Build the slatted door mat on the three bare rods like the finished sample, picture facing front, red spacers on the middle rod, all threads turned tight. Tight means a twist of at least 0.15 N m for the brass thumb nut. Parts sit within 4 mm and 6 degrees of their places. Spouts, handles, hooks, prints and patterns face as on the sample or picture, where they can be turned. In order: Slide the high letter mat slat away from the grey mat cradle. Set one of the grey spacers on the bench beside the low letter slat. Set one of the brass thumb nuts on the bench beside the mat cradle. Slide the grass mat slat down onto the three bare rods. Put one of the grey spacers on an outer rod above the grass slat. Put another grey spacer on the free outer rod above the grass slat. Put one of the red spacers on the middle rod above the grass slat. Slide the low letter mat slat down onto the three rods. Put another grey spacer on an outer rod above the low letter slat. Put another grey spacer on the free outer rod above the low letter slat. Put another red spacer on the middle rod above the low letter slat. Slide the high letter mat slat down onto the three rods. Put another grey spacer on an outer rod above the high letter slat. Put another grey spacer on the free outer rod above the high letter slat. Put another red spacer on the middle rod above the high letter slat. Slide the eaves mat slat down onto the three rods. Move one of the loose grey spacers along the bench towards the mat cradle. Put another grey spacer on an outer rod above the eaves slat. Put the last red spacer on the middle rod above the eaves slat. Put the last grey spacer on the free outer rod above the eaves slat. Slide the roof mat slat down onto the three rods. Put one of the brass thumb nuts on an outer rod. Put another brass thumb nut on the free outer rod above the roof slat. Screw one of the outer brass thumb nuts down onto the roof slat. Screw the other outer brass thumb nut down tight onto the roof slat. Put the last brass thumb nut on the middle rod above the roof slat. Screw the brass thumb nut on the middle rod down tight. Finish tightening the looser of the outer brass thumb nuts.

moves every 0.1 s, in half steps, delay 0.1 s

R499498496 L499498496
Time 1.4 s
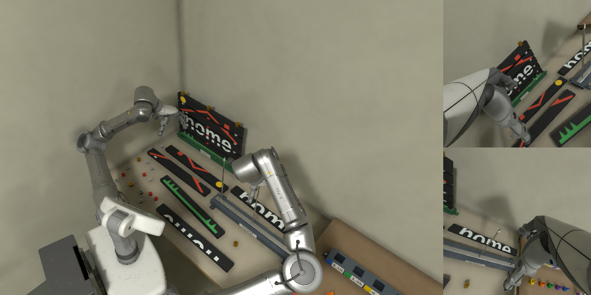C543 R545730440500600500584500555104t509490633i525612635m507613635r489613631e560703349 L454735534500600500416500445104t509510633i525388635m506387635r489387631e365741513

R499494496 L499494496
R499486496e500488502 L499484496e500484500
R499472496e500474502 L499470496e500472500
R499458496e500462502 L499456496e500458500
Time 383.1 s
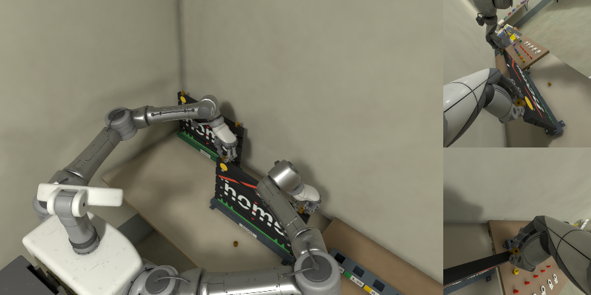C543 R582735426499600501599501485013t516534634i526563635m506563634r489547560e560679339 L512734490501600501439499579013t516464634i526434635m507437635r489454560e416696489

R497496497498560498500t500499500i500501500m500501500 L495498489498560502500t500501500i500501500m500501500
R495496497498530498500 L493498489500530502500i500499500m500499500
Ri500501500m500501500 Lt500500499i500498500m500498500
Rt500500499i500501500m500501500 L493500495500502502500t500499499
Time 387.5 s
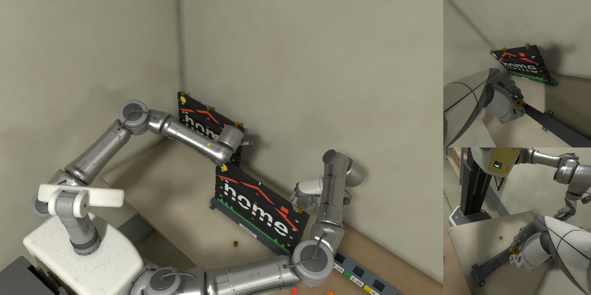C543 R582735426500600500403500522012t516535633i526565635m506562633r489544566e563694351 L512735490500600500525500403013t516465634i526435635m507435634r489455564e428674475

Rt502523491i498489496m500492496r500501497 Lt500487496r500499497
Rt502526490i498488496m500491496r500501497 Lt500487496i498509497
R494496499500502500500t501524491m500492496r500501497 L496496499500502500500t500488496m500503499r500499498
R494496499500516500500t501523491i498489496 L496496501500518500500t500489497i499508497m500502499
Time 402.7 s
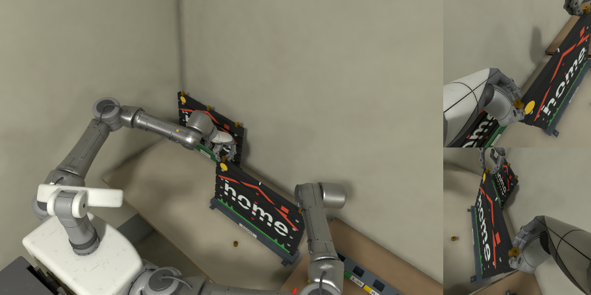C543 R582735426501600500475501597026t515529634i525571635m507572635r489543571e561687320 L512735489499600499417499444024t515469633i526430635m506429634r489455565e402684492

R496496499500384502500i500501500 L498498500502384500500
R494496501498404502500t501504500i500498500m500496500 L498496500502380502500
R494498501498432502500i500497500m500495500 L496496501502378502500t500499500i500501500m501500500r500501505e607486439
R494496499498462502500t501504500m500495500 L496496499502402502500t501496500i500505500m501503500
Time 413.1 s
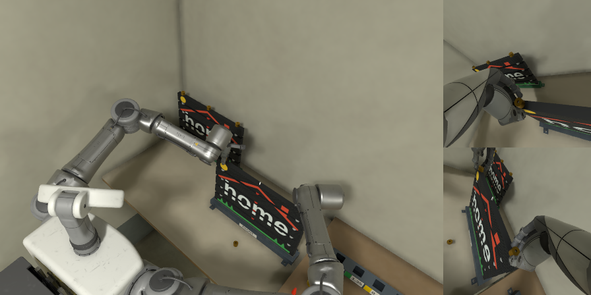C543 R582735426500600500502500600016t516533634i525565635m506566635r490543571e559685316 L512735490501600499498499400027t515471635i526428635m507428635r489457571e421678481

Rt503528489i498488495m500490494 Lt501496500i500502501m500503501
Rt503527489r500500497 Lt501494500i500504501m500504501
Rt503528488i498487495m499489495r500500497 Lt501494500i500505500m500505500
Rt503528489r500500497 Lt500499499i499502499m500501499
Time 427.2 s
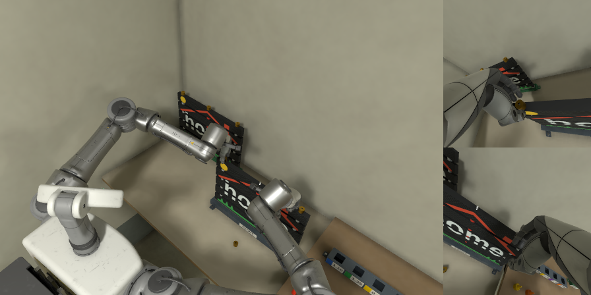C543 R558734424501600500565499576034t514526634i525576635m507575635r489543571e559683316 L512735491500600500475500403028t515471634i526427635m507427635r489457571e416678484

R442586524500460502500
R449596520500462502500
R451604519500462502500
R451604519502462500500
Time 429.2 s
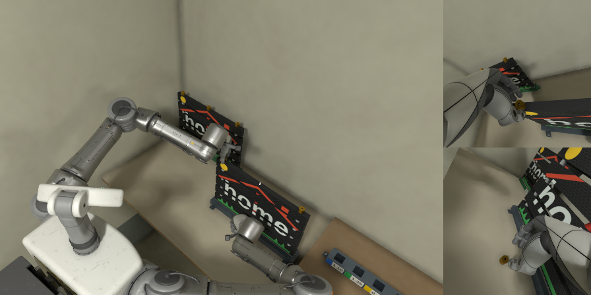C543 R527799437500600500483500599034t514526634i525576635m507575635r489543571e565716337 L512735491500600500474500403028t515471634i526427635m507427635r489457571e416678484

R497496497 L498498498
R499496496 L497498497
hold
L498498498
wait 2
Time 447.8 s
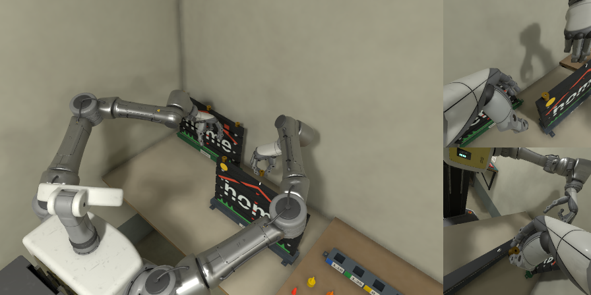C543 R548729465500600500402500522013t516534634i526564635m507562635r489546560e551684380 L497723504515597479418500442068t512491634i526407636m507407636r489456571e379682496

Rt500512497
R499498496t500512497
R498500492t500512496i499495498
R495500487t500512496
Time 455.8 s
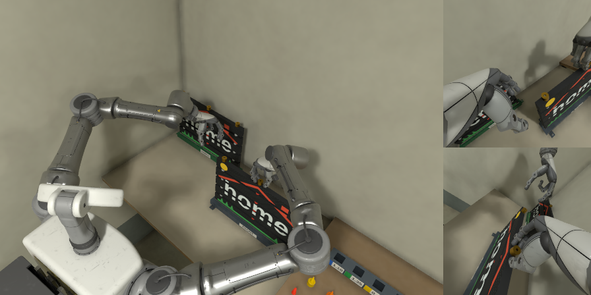C543 R547735458501600501414501551027t515529634i526572636m507572635r489543571e559684358 L498723503515597479418500442068t512491634i526407636m507407636r489456571e379682496

R494498499498392502500
R495498497498418502500e471524597
R495498497496448501500
R495498497498476498500
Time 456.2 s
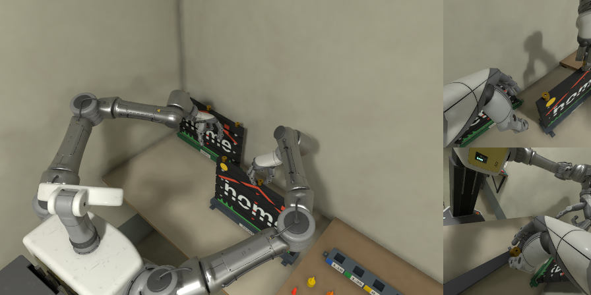C543 R547735458500600501400500502027t515529634i526572636m507572635r489543571e555689375 L497723504515597479418500442068t512491634i526407636m507407636r489456571e379682496

R497498497
hold
R498498498498500500500
hold
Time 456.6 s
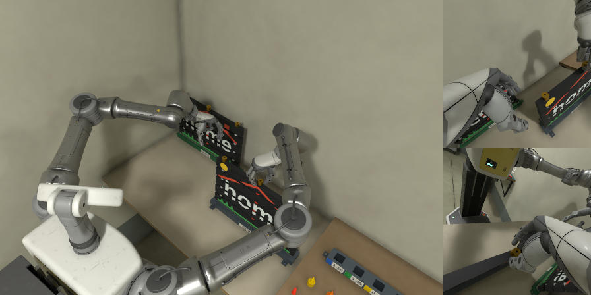C543 R547735458500600500400500501027t515529634i526572636m507572635r489543571e554690377 L497722504515597479418500442068t512491634i526407636m507407636r489456571e379682496

hold
hold
hold
Rt500502500i500497500m500498500
R498498498t501505500i500494500m500495500
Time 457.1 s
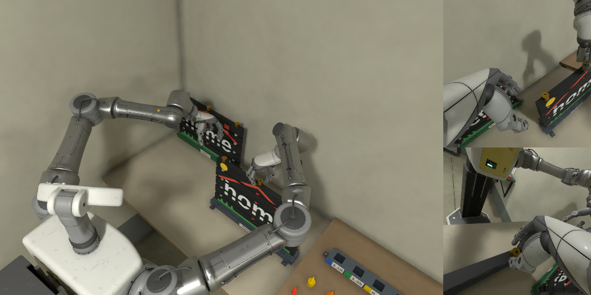C543 R547735458500600500400500501026t515529634i526571636m507571636r489543571e554690377 L497723504515597479418500442068t512491634i526407636m507407636r489456571e379682496

Ri500494500m500495500
Rt500501500i500498500m500498500
Rt501508497i499497498m500497498r500500499
Rt502519494i498492497m500493496r500500497
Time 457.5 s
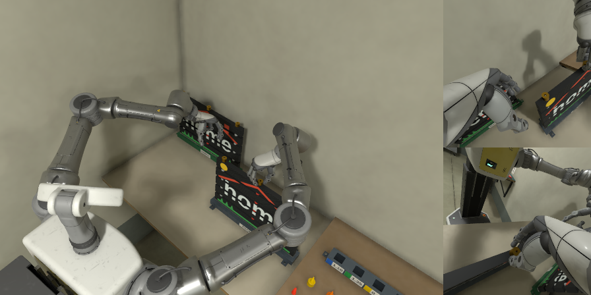C543 R547735458500600500400500501018t516532634i526566635m507567635r489543571e554690377 L498723504515597479418500442068t512491634i526407636m507407636r489456571e379682496

Rt503529489i498487495m499488494r500500497
Rt503532486i498484494m499487494r500500497
R496498499500502500500t503531486r500500497
R496496499500516500500t503531486i497483493m500487494r500500497
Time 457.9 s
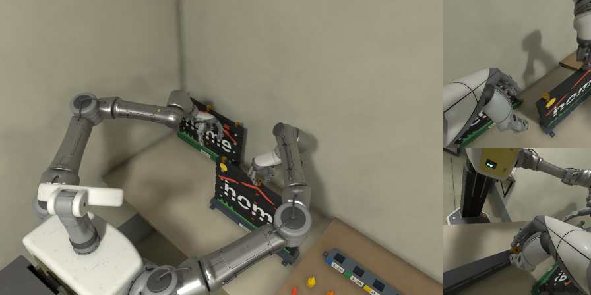C543 R547735458500600500400500501012t516536633i527565635m506564633r489543567e554690377 L498723504515597479418500442068t512491634i526407636m507407636r489456571e379682496

R496496499500538500500t503529488i496484494m500488495r500501497
R496498499500572498500t502527489i496485494m500489495r500501497e520480434
R496498499502602498500t502524490i497487495m499490496r500501497
R495498497502618500500t502522492i498489497m499492497r500501497
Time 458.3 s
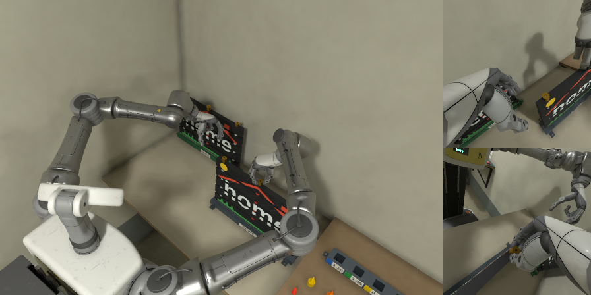C543 R547735458501600499412501547012t516535633i526564635m507563634r489544563e558686364 L498723504515597479418500443068t512491634i526407636m507407636r489456571e379682496

R498498498502620500500t501520493i498490497m500494498e507454406
R498498498502608502500t501519494r500501498
R496498501502598500500t501517495i498490497m500495498r500502499e485440452
R496498499502594500500t501515495i498492497
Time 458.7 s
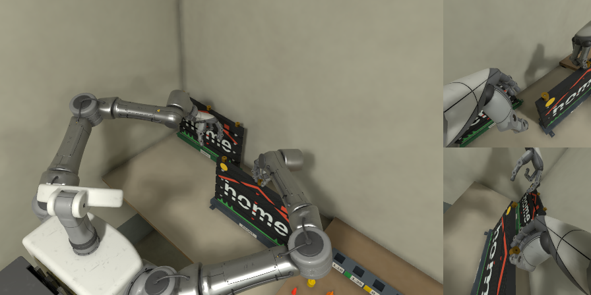C543 R547735458500600499479501598013t516535634i526564635m507564634r489546560e558675348 L498723504515597479418500442068t512491634i526407636m507407636r489456571e379683496

R496498499502594500500t500515495m500496498
R495498497502594500500t500514495i498493497
R496498499502602498500t501516495i499492497
R498498500500612498500t501519493i498490496m500493497e483478559
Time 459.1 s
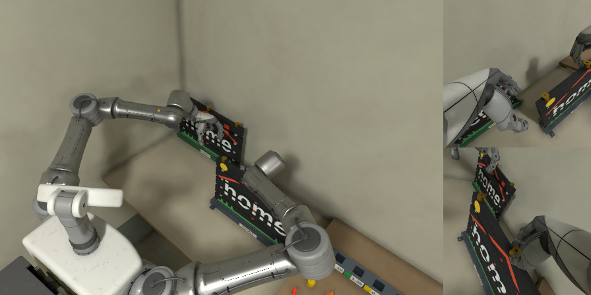C543 R547735458499600499539501592014t516535634i525565635m507564634r489547560e556669347 L498722503515597479418500442068t512491634i526407636m507407636r489456571e379683496

R498498500500620498500t501522492i498488496m499492496
R498498500499620496500t501522492e462470603
R498498498499620496500t501523492i498487496
R500498498497622497500t501523492m500492497e444476615
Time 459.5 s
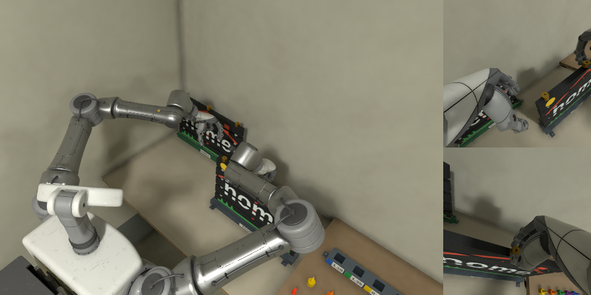C543 R547735458499600501595501531013t516536633i526565635m506564634r489547560e549663365 L497723504515597479418500442068t512491634i526407636m507407636r489456571e379682496

R499498496498622498500t501522492e434476616
R499496496498618498500t501518493i498489496m500493497
R499496496497596497500t500508498i499496499m500497499
R499498496498566498500t500501500i500501500m499500500e460502560
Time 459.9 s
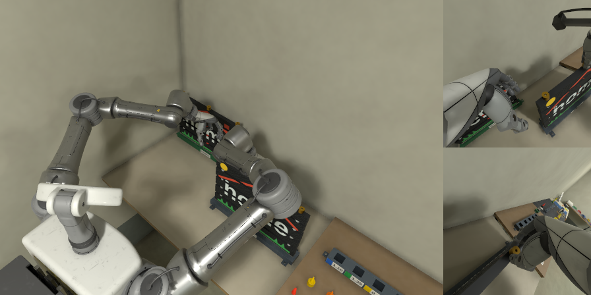C543 R547735458499600501588501453013t516535634i526565635m506564634r489547560e538661384 L497723504515597479418500442068t512491634i526407636m507407636r489456571e379682496

R499496496498534498500t500499500m500501500
Ri500501500
Ri500501500m500501500
Rt500499500i500502500m500502500
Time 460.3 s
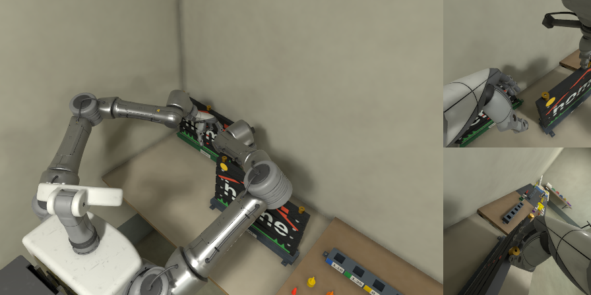C543 R547735458500600500580500440017t516533634i526567635m506566634r489547560e535660388 L497722504515597479418500442068t512491634i526407636m507407636r489456571e379682496

R499500496t500497500i500504500m500504500
hold
Rr500499502
R500498498500490500500t500499500i500502500m500502500r500498505
R500498498500474500500t500499500m500502501r500497507
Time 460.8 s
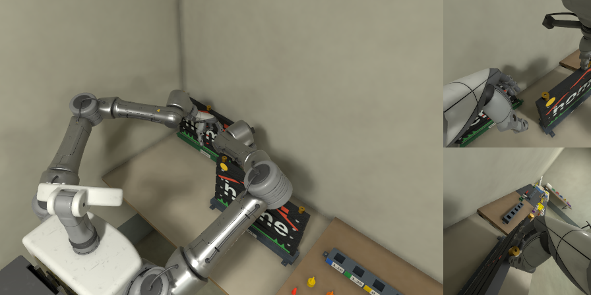C543 R547735458500600500581500441024t515530634i526571635m506569634r489546561e535660387 L497723504515597479418500442068t512491634i526407636m507407636r489456571e379682496

R500498498500444500500m500502501r500498507e521494465
R500498498500410502500r500499505
R499498496500388502500r500500504
R501498496502380502500m500501500e555514401
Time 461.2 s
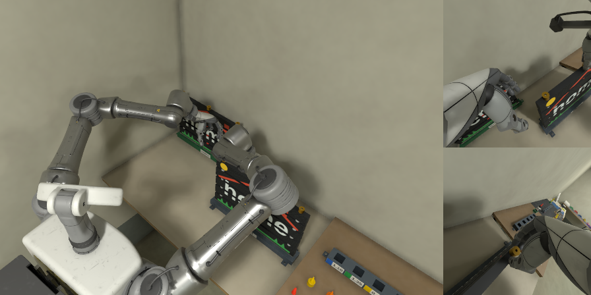C543 R547735458500600499599500486026t515530634i526572635m506571635r489543570e542659375 L497723504515597479418500442068t512491634i526407636m507407636r489456571e379682496

R499498496502378502500
R498498498502378502500e551530398
R498498498502380502500
R500498498502380502500
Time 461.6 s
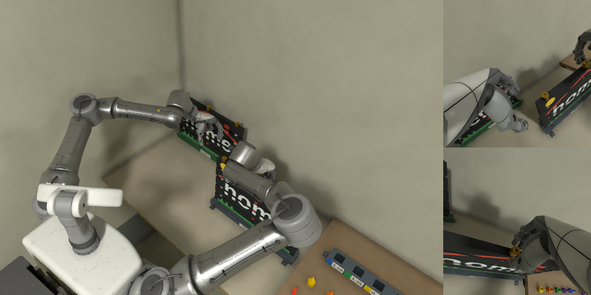C543 R547735458500600498575501566026t515530634i526572635m506572635r489544571e552664354 L497722504515597479418500442068t512491634i526407636m507407636r489456571e379682496

R500498498502388502500e520524444
R500496500504402501500
R498496500504412501500
R498496500502412502500e520548508
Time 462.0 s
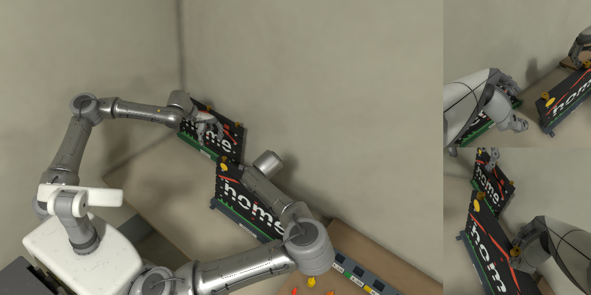C543 R547735458501600499508501600027t515530634i526572635m506572635r489544571e555668346 L498723504515597479418500442068t512491634i526407636m507407636r489456571e379682496

R498496500500410502500e531584528
R498498498498406502500e529596547
R500500498498394502500
R496498499498384502500
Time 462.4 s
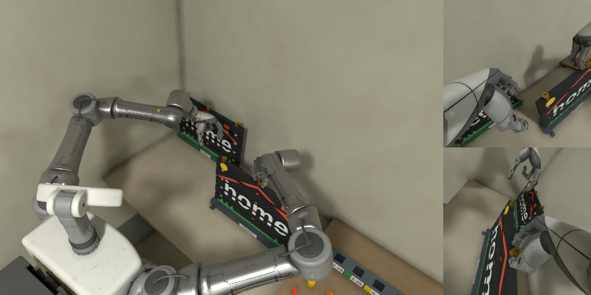C543 R547735458502600500436501577027t515530634i526572635m506572635r489544571e560684353 L498723504515597479418500442068t512491634i526407636m507407636r489456571e379682496

R494498499498380502500e481546621
R491498498498388502500t500501500i500498500m500498500
R493498497498416502500t501504500i500495500m500495500
R495498497498446500500
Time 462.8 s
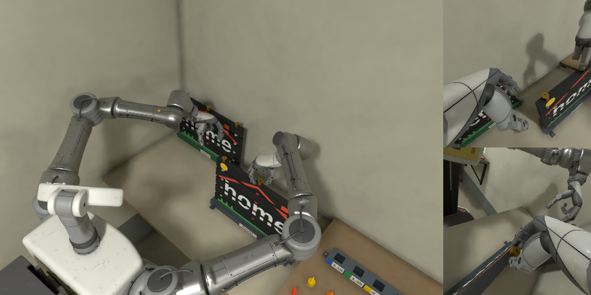C543 R547735458500600501402500518025t515530634i526571635m506571635r489544571e556691373 L498723504515597479418500442068t512491634i526407636m507407636r489456571e379682496

Rt500501500i500495500m500495500
R497496497498492500500t500504499i499498499m500499499
Rt501515495i499494497m500494497r500500498
Rt503527490i498489496m500490495r500500497
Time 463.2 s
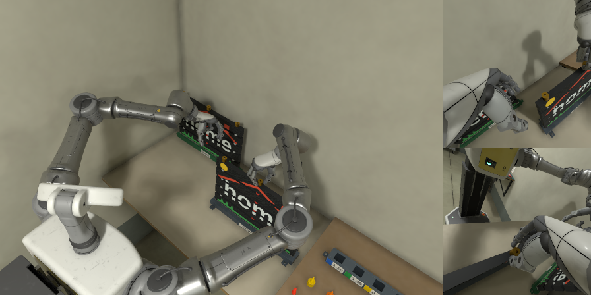C543 R547735458499600501400499501016t516533633i525565634m506566634r489544571e555692377 L498722503515597479418500442068t512491634i526407636m507407636r489456571e379682496

Rt502522492i499491497m500491496r500500497
Rt501520493r500500497
Rt502523492i498491497m499490496r500500497
Rt502527489i498489496m499489495r500500497
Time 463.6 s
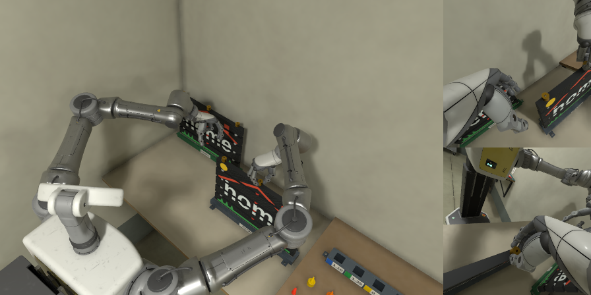C543 R547735458499600500400499501013t516535633i526564634m507565634r489544567e555692377 L498723504515597479418500442068t512491634i526407636m507407636r489456571e379682496

Rt503530487i498488495m499487494r500501497
Rt503529487m500488494r500501497
Rt502528488r500501497
R494498499500506498500t502527489i498489496r500501497
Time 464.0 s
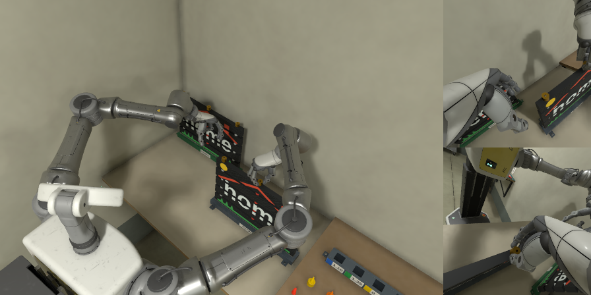C543 R547735458499600500400499501012t516536633i526563634m507565634r489545563e555692377 L498723504515597479418500442068t512491634i526407636m507407636r489456571e379682496

R494498499500520498500t502525490i498490496m499489495e504496491
R496498499500542500500t502524490m499490495r500501498
R496498501500574500500t502523491i498492497m499491496r500501499e520482434
R496498501500600500500t501522491m500491496
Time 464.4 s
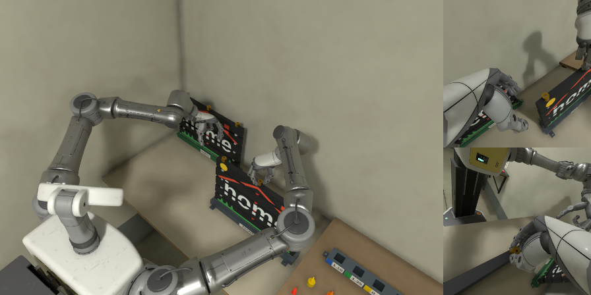C543 R547735458500600500403500522012t516535633i526563634m506565633r489546560e558689368 L498723504515597479418500443068t512491634i526407636m507407636r489456571e379682496

R496498499500612500500t502523491
R496498499502612500500t502524491e508458410
R496498499502608500500t502527490i498489496m500488495
R498498498502602500500t502527490i498488496e488442449
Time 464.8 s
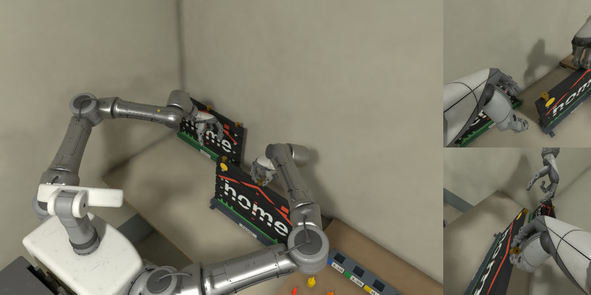C543 R547735458501600499447502585013t516536633i526563634m507565634r489546560e560680350 L498722503515597479418500442068t512491634i526407636m507407636r489456571e379682496

R498498498504598499500t502526490m499487495
R496498499504594499500t502525490i498489496
R496498499502598500500t502523491i497489496m499488495
R498498498502606500500t501522492i498490497e490484535
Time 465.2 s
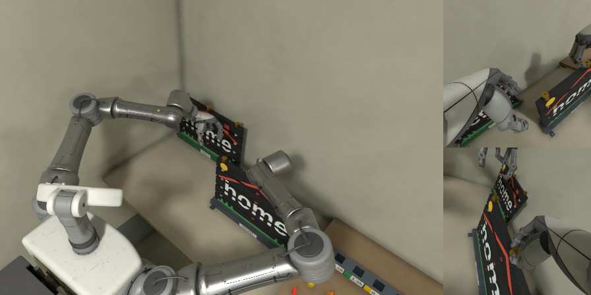C543 R547735458499600499523501597012t516536633i526563634m506565634r489546560e557673346 L497723504515597479418500442068t512491634i526407636m507407636r489456571e379682496

R498498500502612498500t501521493i498491497m500490496
R500498498500616498500t501520493e476476582
R500498498500614498500t501519493i498492497
R500498498500616498500t501518494m500491496e459476606
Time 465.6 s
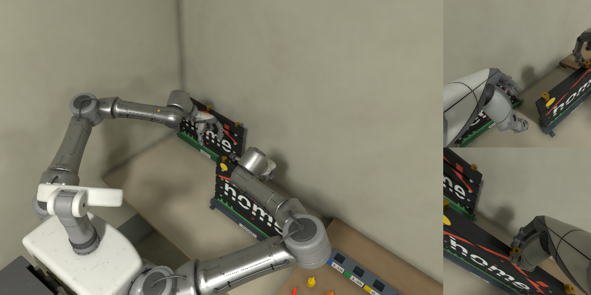C543 R547735458499600500581501559013t516536633i526563635m507565634r489546560e553668359 L497723504515597479418500442068t512491634i526407636m507407636r489456571e379682496

R500498498498614498500t501517495i498493498e447474611
R499498496498614498500t501516495m500492497e441476610
R499498496497598497500t500509498i499497499m500496499
R499498496497572497500t500501500i501500500m499500500
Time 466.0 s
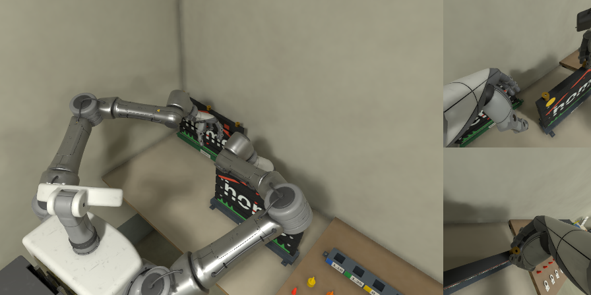C543 R547735458499600501599501483013t516535634i525563635m507565634r489546560e543663378 L497723504515597479418500442068t512491634i526407636m507407636r489456571e379682496

R499498496498542498500t500500499i500501500m500501500
Ri500501500
Rt500500499i500501500m500501500
Ri500501500
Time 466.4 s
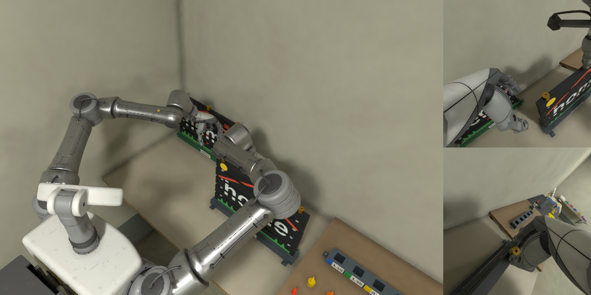C543 R547735458500600500591500458017t516533634i526565635m507567635r489546560e541664383 L497723504515597479418500442068t512491634i526407636m507407636r489456571e379682496

R499498496t499497500i500504500m500504500
Rt499496500i500505500
R500498498500492500500i500503500
R500498498500476500500t500499500i500502500r500498504
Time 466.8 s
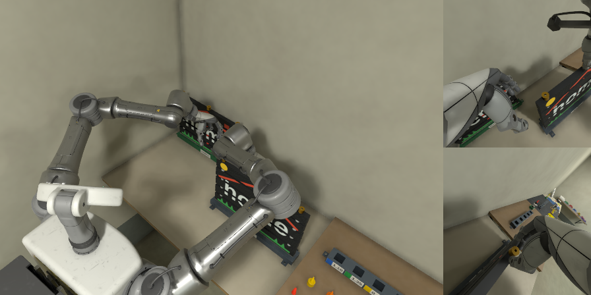C543 R547735458500600500592500460025t515529633i526570635m507571635r489546560e541664383 L497723504515597479418500442068t512491634i526407636m507407636r489456571e379682496

R500498498500448500500i500502500m500501500r500499506e519500465
R499498496500414500500r500499507
R499498496502392502500t500500501r500499506e547512411
R499498496502382502500r500499505
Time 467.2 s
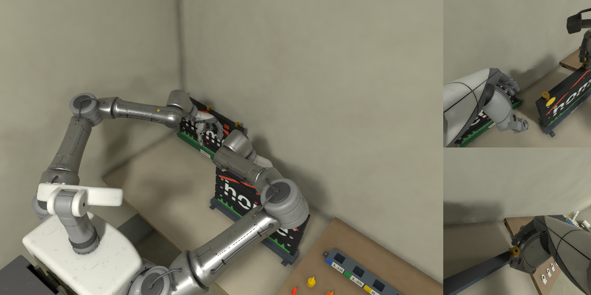C543 R547735458500600499597500524026t515529634i526572635m507572635r489544569e547664370 L497722504515597479418500442068t512491634i526407636m507407636r489456571e379682496

R500498498502382502500r500499503e547528401
R500498498500382502500
R498498498502384502500e529528420
R498498498502388502500r500500501
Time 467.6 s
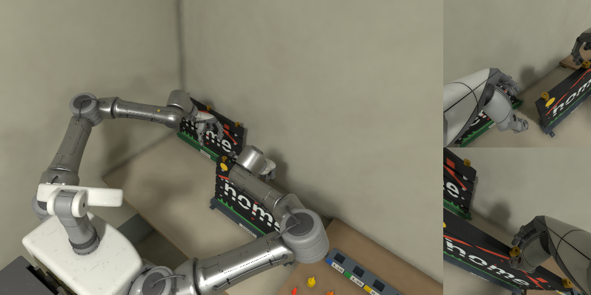C543 R547735458500600498556501583026t515529634i526572635m507572635r489544571e555669351 L498723504515597479418500442068t512491634i526407636m507407636r489456571e379682496

R498498498502394502500
R498496498502400502500
R498496500502406502500e513534505
R498496502502404502500e524576525
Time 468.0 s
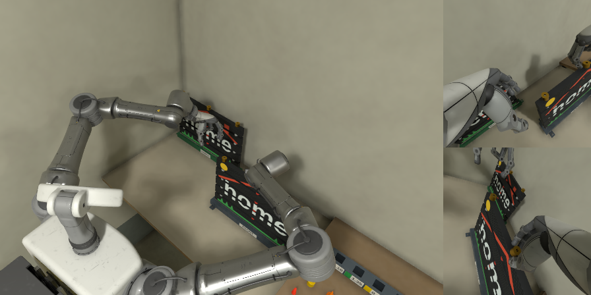C543 R547735458501600499478501598026t515529634i526572635m507572635r489544572e558674346 L497722504515597479418500442068t512491634i526407636m507407636r489456571e379682496

R498498500500398502500e524594552
R498500498499392504500
R496496499499386504500
R493496497498382502500
